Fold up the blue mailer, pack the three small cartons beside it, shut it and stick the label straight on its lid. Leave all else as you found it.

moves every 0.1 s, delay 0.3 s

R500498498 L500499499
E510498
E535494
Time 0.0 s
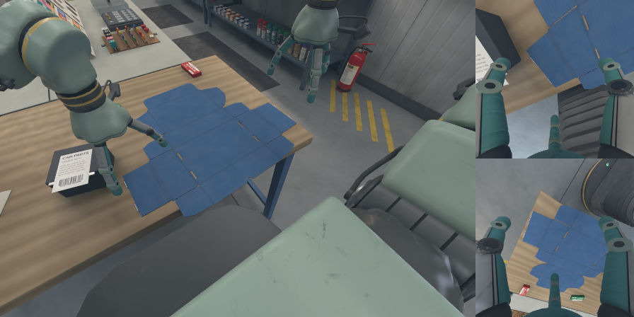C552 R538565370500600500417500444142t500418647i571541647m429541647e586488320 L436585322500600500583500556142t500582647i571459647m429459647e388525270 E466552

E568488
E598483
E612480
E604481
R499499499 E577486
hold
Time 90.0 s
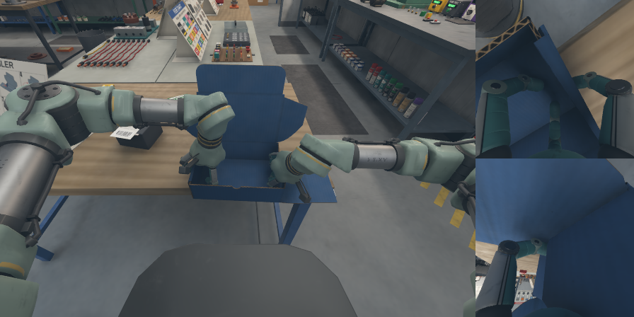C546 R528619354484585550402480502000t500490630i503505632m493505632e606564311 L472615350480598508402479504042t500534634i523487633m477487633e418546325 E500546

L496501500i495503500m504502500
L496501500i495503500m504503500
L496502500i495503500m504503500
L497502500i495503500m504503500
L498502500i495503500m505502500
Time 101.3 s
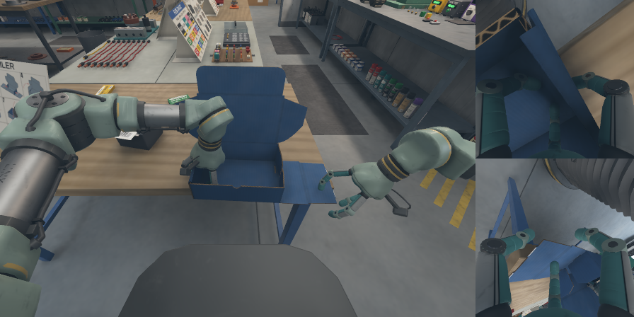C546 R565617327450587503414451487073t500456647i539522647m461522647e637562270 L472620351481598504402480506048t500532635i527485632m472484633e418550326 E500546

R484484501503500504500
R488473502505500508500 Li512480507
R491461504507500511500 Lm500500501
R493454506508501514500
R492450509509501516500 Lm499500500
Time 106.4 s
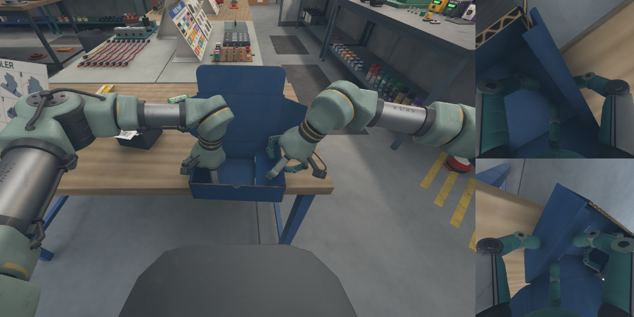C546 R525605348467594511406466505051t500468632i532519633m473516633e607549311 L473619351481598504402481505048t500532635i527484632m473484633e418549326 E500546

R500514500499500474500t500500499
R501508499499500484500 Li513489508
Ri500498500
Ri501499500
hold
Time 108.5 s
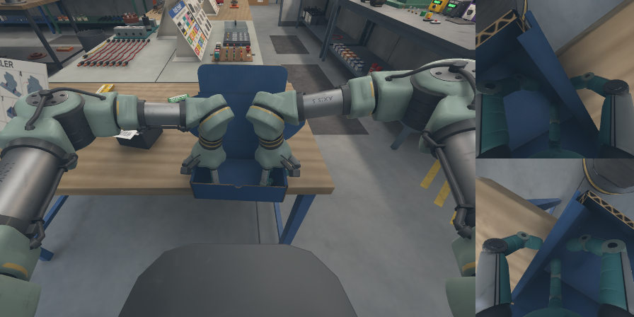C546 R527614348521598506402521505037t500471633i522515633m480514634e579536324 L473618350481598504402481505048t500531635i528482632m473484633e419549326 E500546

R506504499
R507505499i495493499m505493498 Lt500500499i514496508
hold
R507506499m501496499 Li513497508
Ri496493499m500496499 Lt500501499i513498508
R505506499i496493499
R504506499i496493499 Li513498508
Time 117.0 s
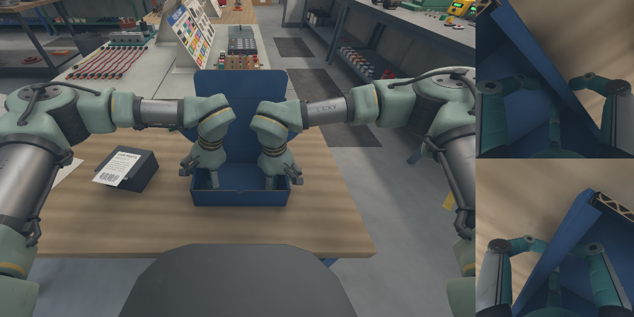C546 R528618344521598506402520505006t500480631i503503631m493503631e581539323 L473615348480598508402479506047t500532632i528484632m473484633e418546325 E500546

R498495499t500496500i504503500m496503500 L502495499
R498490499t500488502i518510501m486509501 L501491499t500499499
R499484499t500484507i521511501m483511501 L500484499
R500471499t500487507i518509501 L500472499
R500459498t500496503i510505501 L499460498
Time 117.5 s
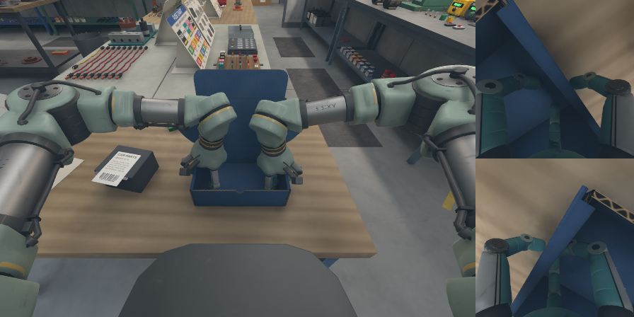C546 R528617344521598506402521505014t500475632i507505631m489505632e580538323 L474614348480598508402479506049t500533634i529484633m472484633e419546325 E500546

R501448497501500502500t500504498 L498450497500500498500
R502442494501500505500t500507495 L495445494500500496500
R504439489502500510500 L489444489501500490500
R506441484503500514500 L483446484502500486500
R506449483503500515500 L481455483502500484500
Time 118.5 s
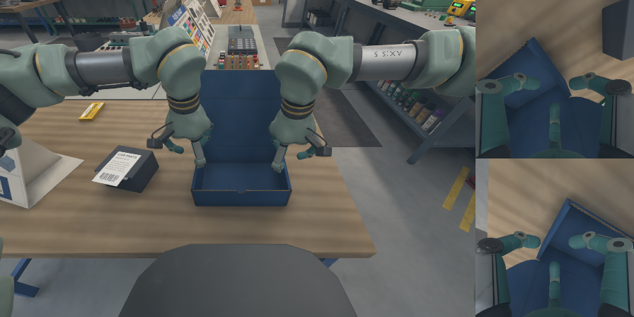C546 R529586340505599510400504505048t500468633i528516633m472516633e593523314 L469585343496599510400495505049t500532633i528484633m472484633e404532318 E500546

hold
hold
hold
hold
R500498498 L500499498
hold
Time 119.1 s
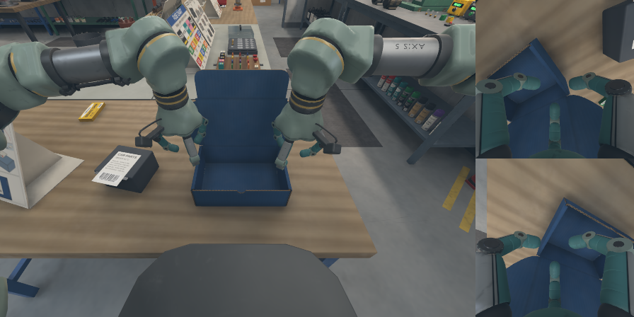C546 R529583339501599510400500505048t500468633i528516633m472516633e596523312 L468583342501599511400500505049t500532633i528484633m472484633e400532316 E500546

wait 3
Lt500502502i501499502m498499502
Lt500511509i510494509m489494510
Lt500529514i526485514m473485515
Lt500540512i535480512m465480512
Lt500533505i531482504m469482504
Lt500522499i519489499m481489499
Lt500511498
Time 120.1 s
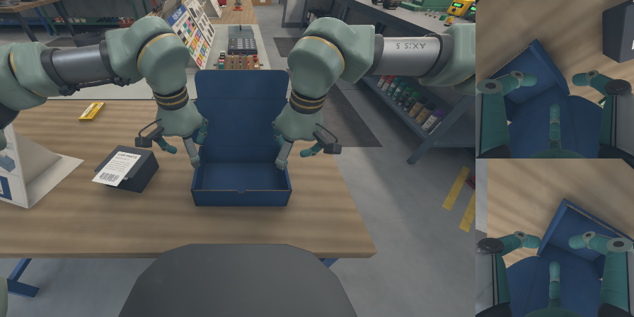C546 R529583338501599510400500505048t500468633i528516633m472516633e596523312 L468583342501599511400500505073t500544642i539478642m461478643e400532316 E500546

Lm497498499
hold
hold
Rt500497502i502502503m497502503
Rt500488509i512507510m487507510
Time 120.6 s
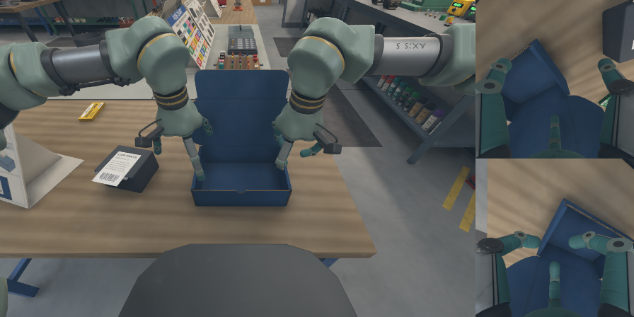C546 R529583338501599510400500505048t500468633i528516633m472516633e596523312 L468583342501599511400500505142t500581647i570460647m430460647e400532316 E500546

Rt500470514i528516514m472516515
Rt500462512i537521511m463521511
Rt500469505i528516505m473516505
Rt500478499i518511499m482510499
hold
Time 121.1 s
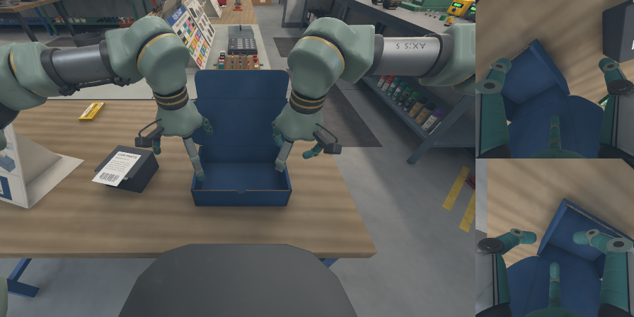C546 R529583338501599510400500505075t500455643i539523643m460523643e596523312 L468583342501599511400500505142t500582646i570459647m429459646e400532316 E500546

hold
hold
Rt500499500i501500500
B500501497
B499503488
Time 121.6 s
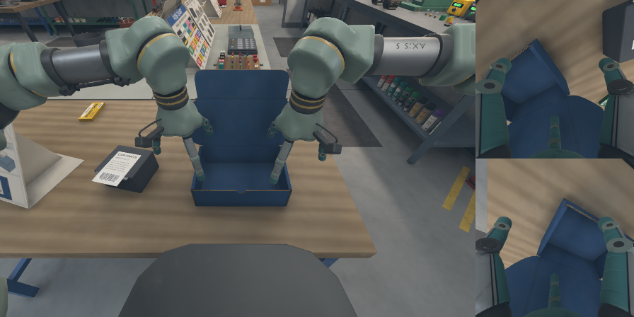C546 R529583338501599510400500505142t500419647i570541647m429541647e596523312 L468583342501599511400500505142t500582646i570459647m429459646e400532316 E500546

B498507474
B496511461
L499498498 B495514449
B495517439
B495519430
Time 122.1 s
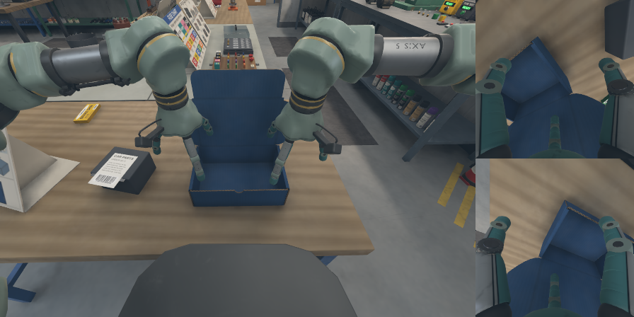C546 R529583338501599510400500505142t500418647i571541647m429541647e596523312 L467583342501599511400500505142t500582646i570459647m429459646e400532315 E500546

B494521423
B494522419
B494523417
B494523417
B494522419
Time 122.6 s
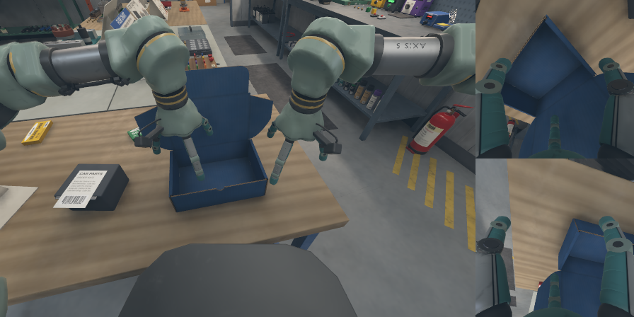C546 R529583338501599510400500505142t500418647i571541647m429541647e596523312 L467583342501599511400500505142t500582646i570459647m429459646e400532315 E500546

B494521424
B494519431
B495516440
B496513451
B497510463
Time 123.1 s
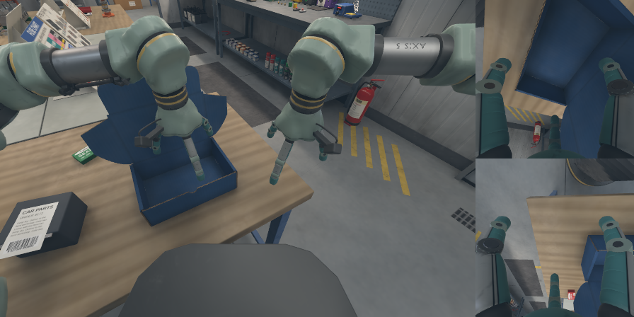C546 R529583339501599510400500505142t500418647i571541647m429541647e596523313 L467583342501599511400500505142t500582646i570459647m429459646e400532316 E500546

B498507476
L500499499
hold
hold
hold
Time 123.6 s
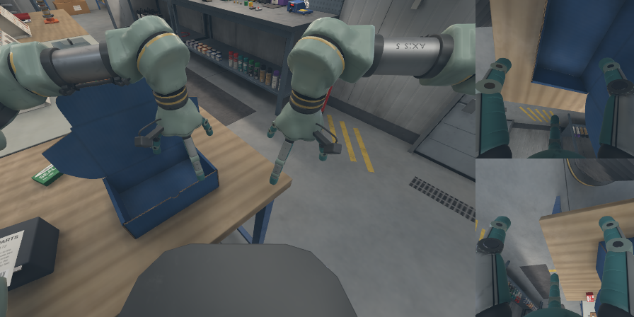C546 R529583339501599510400500505142t500418647i571541647m429541647e596523313 L467583342501599511400500505142t500582646i570459647m429459646e400532316 E500546

hold
hold
L491497492500497500500t500491500i493504500m508504500
L481494484500493500500t500487500i490506500m511506500
L464489471499487499500t500488500i490506500m510506500
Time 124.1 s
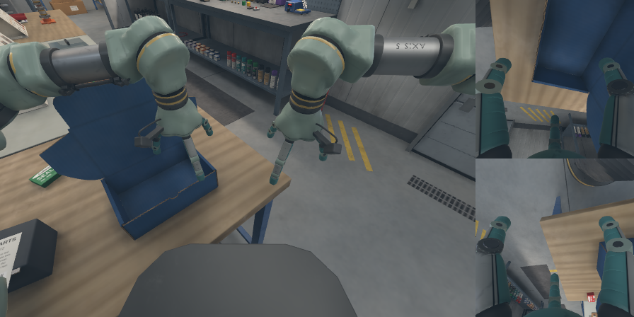C546 R529583338501599510400500505142t500418647i571541647m429541647e596523312 L467583342501599511400500505142t500582646i570459647m429459646e400532315 E500546

L450485459499481499500t500492500i496502500m504502500
L438482451499477499500i497502500m504502500
L433481446499475499500t500504500i497502500
L431481445499475499500t500499501i488507501m512507501
L430481444498474499500t500498500i498501500m501501500
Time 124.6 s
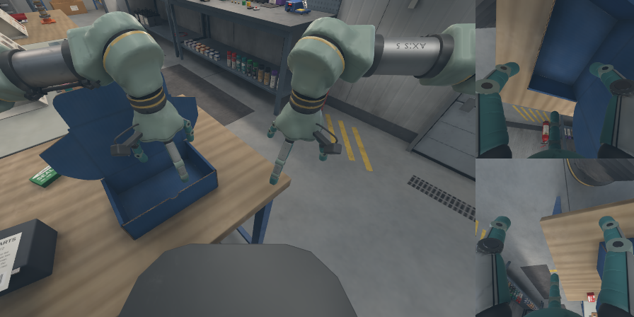C546 R529583338501599510400500505142t500418647i571541647m429541647e596523312 L457580333500599510400501492121t500567647i560465647m440465647e392532310 E500546

L430481444498474499500t500493501i493504501m507505501
L430481444498474499500t500499499i504498499m496498499
L430482445498474499500
L429485449498474499500
L427495459498474499500
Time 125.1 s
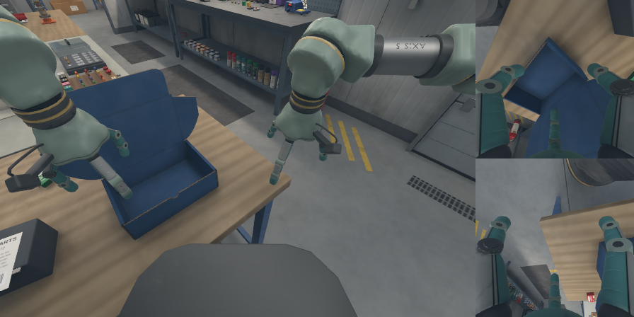C546 R529583339501599510400500505142t500418647i571541647m429541647e596523313 L430574313499600509409503459107t500564648i553470648m448470647e370532287 E500546

L424506472498474499500i501499500
L421517486498474499500
L419525496498474499500
L422530508498474499500
L429532520498473500500
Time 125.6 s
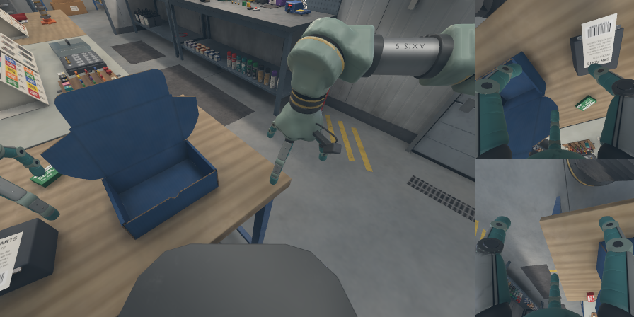C546 R529583339501599510400500505142t500418647i571541647m429541647e596523313 L403571297499600507428504431114t500566647i556468647m444468646e355540256 E500546

L441533539498474500500
L452533556498473501500
L462534569499474500500
L467534576499474500500
L469534579499474500500e512489563
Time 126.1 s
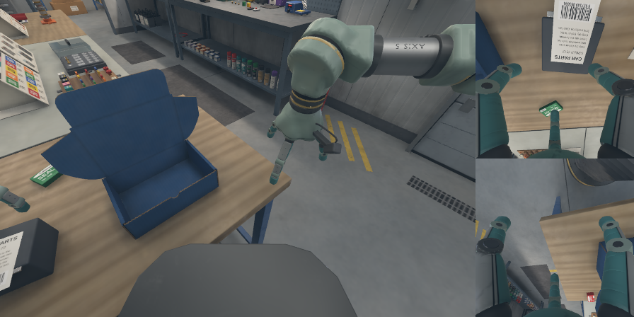C546 R530583339501599510400500505142t500418647i571541647m429541647e597523313 L376582304500600503455503411115t500566647i557467647m444468646e353549240 E500546

L470534580500474500500e517489571
L470533579500474500500e522493574
L471532576500475501500
L476526564500479501500
L482521549500484501500
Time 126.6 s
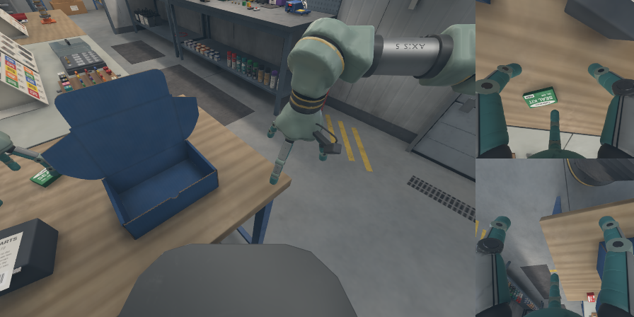C546 R530583339501599510400500505142t500418647i571541647m429541647e597523313 L363596332500600500488500401115t500566647i557467647m444468646e355545259 E500546

L490512530501490501500
L495506515
hold
hold
hold
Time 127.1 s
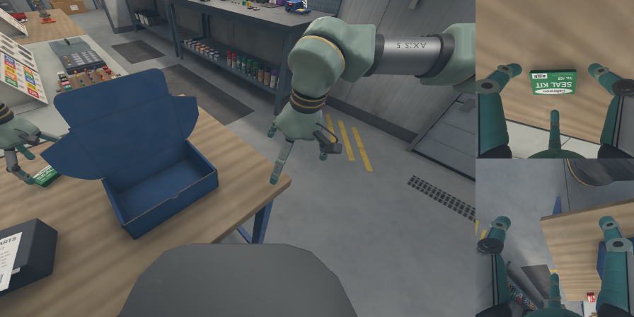C546 R530583338501599510400500505142t500418647i571541647m429541647e597523312 L355605352501600499512499401115t500566647i557467647m444468646e364545281 E500546

L501498500
L501500500t500495500i497502500m504502500
L500507499500499500500t500487500i490506500m511506500
L499517498i490506500m511506500
L499525497i490506500m511506500
L499528497t500496500i490506500m511506500
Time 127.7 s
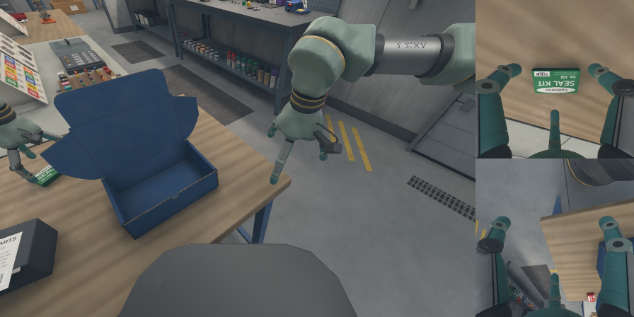C546 R530583339501599510400500505142t500418647i571541647m429541647e597523312 L355605353500600500513500401114t500565647i556467647m444468646e365546283 E500546

L500522498t500497500i490506500m511506500
L501514499t500495500i490506500m510506500
Lt500493500i489506500m500500501
L501504499t500488500i500499500
Lt500488500
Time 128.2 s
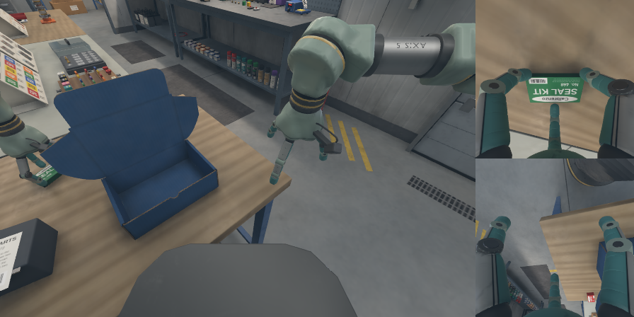C546 R530583339501599510400500505142t500418647i571541647m429541647e597523312 L354614353500600500514500401081t500552647i541476647m461477646e365550283 E500546

L501502499t500488500m500500499
L501501499t500499499i494502499m504503499
Lt500496498i486507497m513509497
Lt500491497i478511495m522514495
L501499498t500486496i480509494m525514494
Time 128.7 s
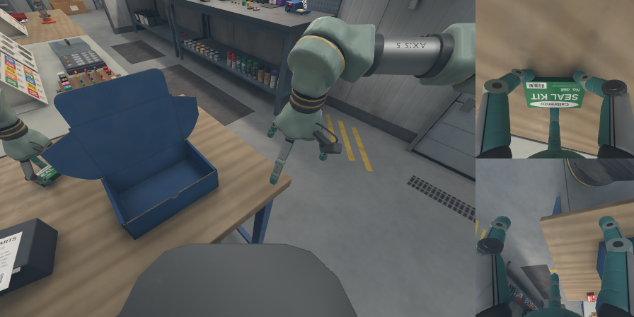C546 R529583339501599510400500505142t500418647i571541647m429541647e597523312 L354616353500600500514500401074t500541647i540478647m458475647e365551283 E500546

Lt500485497i482505496m527515494
Li486499497m524514495
Li487494499m523515495
L501499499t500492498i487493498m523516495
L501498499i486492498m523517495
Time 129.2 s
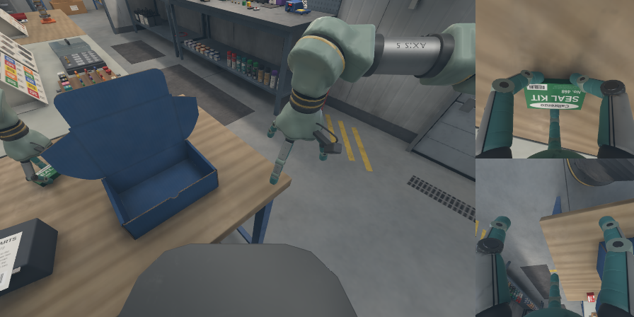C546 R529583339501599510400500505142t500418647i571541647m429541647e597523312 L354616353500600500514500401060t500535645i529490644m458475646e365551283 E500546

L501494499
L502488498i486493497m524518494
L503478495
L505468490499502501500t499494498i487493497
L510459478498506502500t500493498i488505496m528514494
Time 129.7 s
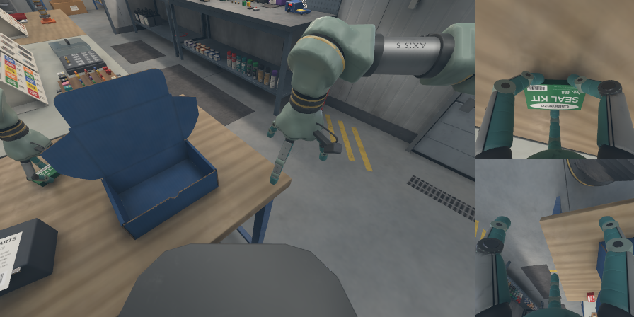C546 R529583339501599510400500505142t500418647i571541647m429541647e597523312 L354616353500600500514500401059t500532645i527488645m456475647e365551283 E500546

L516455465496511504500
L521453450494516505500
L524453441492519506500
L527453435491522506500i489498497m525517494
L530455432491523506500t500492497i489496497
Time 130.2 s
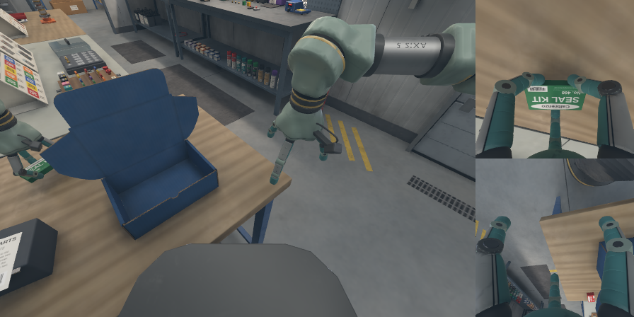C546 R530583338501599510400500505142t500418647i571541647m429541647e597523312 L356605348498600499509499400058t500532645i526489644m455475647e363546278 E500546

L535459431491526505500
L538463431491528503500i489495498m524518494
L542467432491531501500
L544471434491532500500
L549480442492534498500t500493498i488495497m524519494e497493482
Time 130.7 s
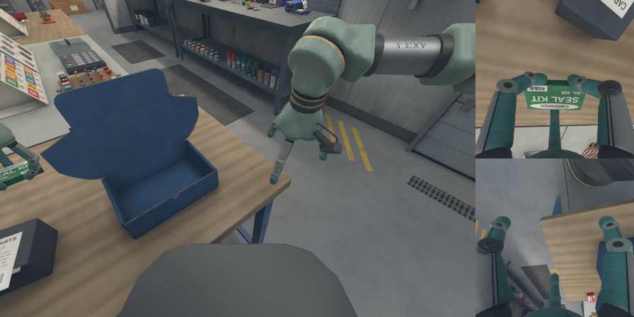C546 R530583339501599510400500505142t500418647i571541647m429541647e597523313 L366588325489599491482489402056t500531645i525492644m456474647e357541262 E500546

L553489451493536496500
L558499461494538494500
L561506470494540493500
L563510483495541492500i491501497m528513494
L563512498496541491500
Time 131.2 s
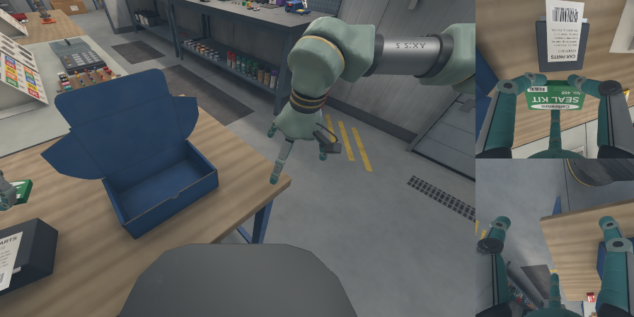C546 R529583339501599510400500505142t500418647i571541647m429541647e597523313 L382579302483598488444480420056t500532645i524491644m454476647e355540253 E500546

L563511518498541491500
L564511534500541490500i489499497m525516494
L564510546501541489500
L563512552502541489500i488497497m524518494
L559516555502540489500
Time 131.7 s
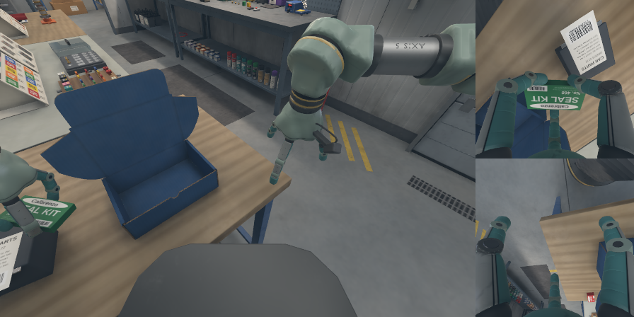C546 R529583339501599510400500505142t500418647i571541647m429541647e596523313 L402582296485598490412482456056t500532645i525493643m456474647e357535262 E500546

L553520554503539490500
L542522546503533492500
L530520536503526494500
L518514523503516496500
L510507512
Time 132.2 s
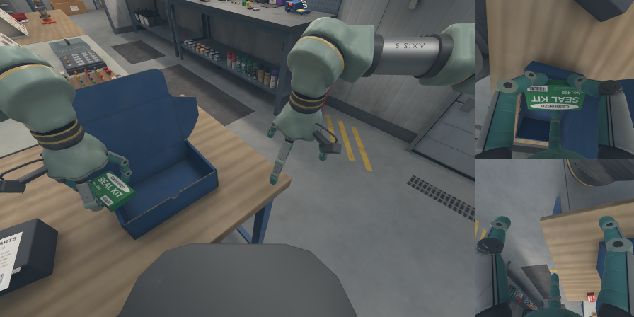C546 R529583339501599510400500505142t500418647i571541647m429541647e596523313 L427588315495600497401495512056t500532645i525492643m456475647e368531284 E500546

Li488496497m524518494
hold
hold
hold
hold
